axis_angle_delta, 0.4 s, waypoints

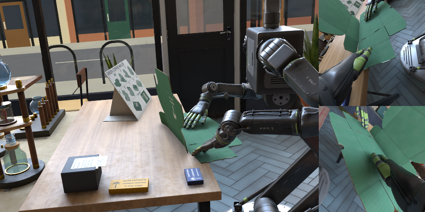R 318 -111 750, 11 16 -98, 47 86 20, 30, tips 56 104 74, 27 143 97, 4 153 102, -18 145 97, -40 124 84. L 253 307 771, -3 2 -100, -59 81 3, 31, tips 55 -104 75, 27 -144 97, 4 -156 99, -17 -145 97, -40 -123 85. Base. Camera 302 1349 1329, 14 -95 -29, -99 -12 -7

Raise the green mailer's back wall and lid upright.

right position: 0.0 -0.1 -0.7; rotation: -0.53 0.50 -0.69 4.1; gripper: 1.5; thumb: 0.0 0.0 0.1; index: 0.0 0.0 0.0; middle: -0.4 -1.6 1.4; ring: 0.0 0.0 0.0; little: 0.1 0.0 0.0
left position: 1.3 0.4 -0.8; rotation: 0.50 0.85 -0.16 0.6; gripper: 3.0; thumb: 0.0 0.0 0.0; middle: 0.0 0.3 0.4; ring: 0.0 0.0 0.0; little: 0.1 0.1 0.0
base: 0.0 0.0 0.0
